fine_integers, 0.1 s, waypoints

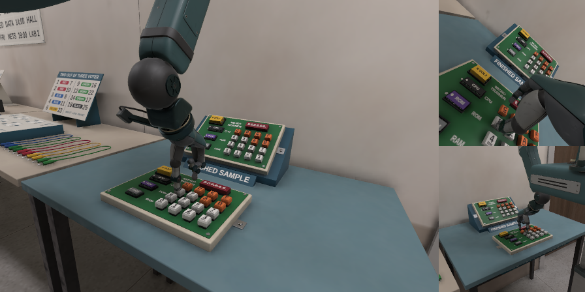R 371 42 56, 0 4 -100, 100 3 0, 32, tips 15 11 125, 15 72 126, 7 44 74. Base. Camera 22 -249 272, 82 50 -29, 53 -85 5
37137,4163,5621,-21692,-22363,-386,3181,1502,1098,12468,1475,7168,12588,660,4389,7423,0,0,0

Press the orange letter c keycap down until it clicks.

36134,4246,6319,-21806,-21777,-388,2252,1502,2098,12468,1470,7134,12588,657,4396,7443,33,0,-2
